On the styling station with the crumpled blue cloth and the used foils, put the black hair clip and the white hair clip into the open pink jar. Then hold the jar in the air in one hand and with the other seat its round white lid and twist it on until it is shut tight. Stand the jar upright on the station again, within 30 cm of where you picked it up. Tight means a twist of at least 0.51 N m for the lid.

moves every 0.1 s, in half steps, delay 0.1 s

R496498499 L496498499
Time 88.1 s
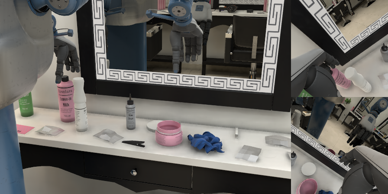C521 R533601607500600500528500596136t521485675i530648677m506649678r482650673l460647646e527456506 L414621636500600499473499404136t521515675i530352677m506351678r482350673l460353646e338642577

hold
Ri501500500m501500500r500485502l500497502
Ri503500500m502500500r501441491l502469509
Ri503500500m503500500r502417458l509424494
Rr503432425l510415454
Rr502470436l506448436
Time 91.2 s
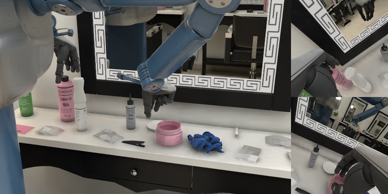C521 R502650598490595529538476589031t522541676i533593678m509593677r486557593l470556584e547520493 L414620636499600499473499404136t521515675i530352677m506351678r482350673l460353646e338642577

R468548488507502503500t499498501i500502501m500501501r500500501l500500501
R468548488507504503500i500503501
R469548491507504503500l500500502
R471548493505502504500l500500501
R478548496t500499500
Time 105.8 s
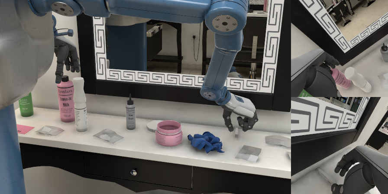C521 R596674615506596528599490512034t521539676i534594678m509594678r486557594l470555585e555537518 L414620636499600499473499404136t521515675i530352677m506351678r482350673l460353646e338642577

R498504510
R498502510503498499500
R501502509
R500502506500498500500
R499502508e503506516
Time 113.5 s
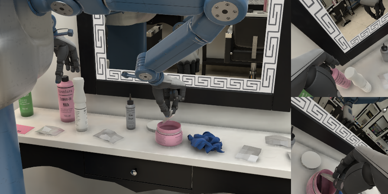C521 R522654607515599507555486582000t521554676i533571677m509577678r486561579l469559572e553529509 L414620636499600499473499404136t521515675i530352677m506351678r482350673l460353646e338642577

R498538499504500501500t495514495i500499500
R496532499506500502500
R496528499506500502500
R496524499506500502500
R496520500506500502500t496511497m499491496
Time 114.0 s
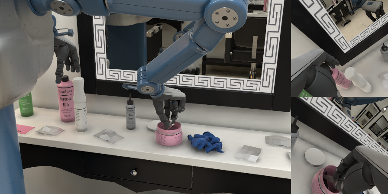C521 R522664607513599510555484582000t520553676i532569676m509577677r486561579l469559572e554535513 L414620636499600499473499404136t521515675i530352677m506351678r482350673l460353646e338642577

R498512499506500500500t499504499m500497499
R498506499t500499500i500501500m500501500
R496502499502500501500
Rt500499499i500502500
Ri500502500m500501499
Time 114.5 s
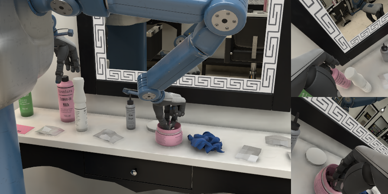C521 R521668608512598514555482581002t521551676i532570676m509579678r486561579l469559572e554537515 L414620636499600499473499404136t521515675i530352677m506351678r482350673l460353646e338642577

Rt500498499i500504500m500503499
Rt500494500i501510501m500508500r500498503l501498503
Rt500493501i501512502r500498505l500498504
Rt500496501i501510502r500496506l501498508
Ri501506501r500498508l501499507
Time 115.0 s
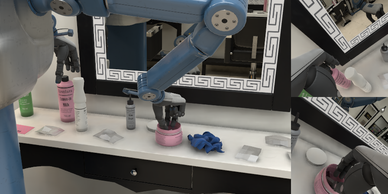C521 R521668608512598514555482581018t521545676i533582677m509586677r486559583l469557575e554537515 L414620636499600499473499404136t521515675i530352677m506351678r482350673l460353646e338642577

Rt501500501r500499505l501499503
R497494497r500500503l500500502
R497482497i500501500r500500503l500500502
R496466499
R498452499t500501499r500500503l501500502
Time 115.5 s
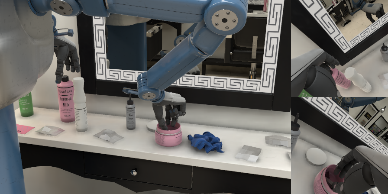C521 R521666607512598514555482581021t521544677i534586678m509587677r486557591l469556582e554535513 L414620636499600499473499404136t521515675i530352677m506351678r482350673l460353646e338642577

R498448499t500499499i500502500m500502500r500500502l501500502
R498450499500498500500t500496500i500506500m500506500r500500502
R500458500497496501500t500492500i500509500m500509500l500499501
R501470503497494501500t500490500i500510500m500510500
R499484502497494501500t500489500i500511500m500510500
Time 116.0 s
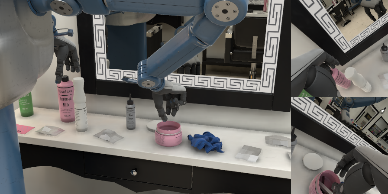C521 R521654607512599513554483582034t521539676i534594678m509595677r486557594l470555585e552527507 L414620636499600499473499404136t521515675i530352677m506351678r482350673l460353646e338642577

R499492502497494501500t500489500i500511500m500510500
R499496502497492503500t500489500i500511500m500511500
R499500502497492503500t500489500i500510500m500511500
R499500502497490503500t500489500i500510500m500511500
R499500502497492503500t500489500i500511500m500510500
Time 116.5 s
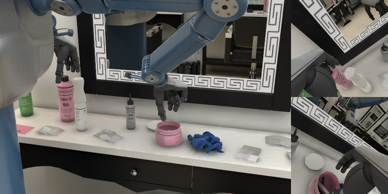C521 R521654608509599510549487586068t521522676i534611678m509612677r486557594l469555585e552525505 L414620636499600499473499404136t521515675i530352677m506351678r482350673l460353646e338642577

R499500502497492503500t500489500i500511500m500510500
R499500502497492501500t500489500i500511500m500511500
R499498502497492501500t500489500i500510500m500511500
R499500502497492503500t500489500i500510500m500511500
R499500502497492503500t500489500i500510500m500510500
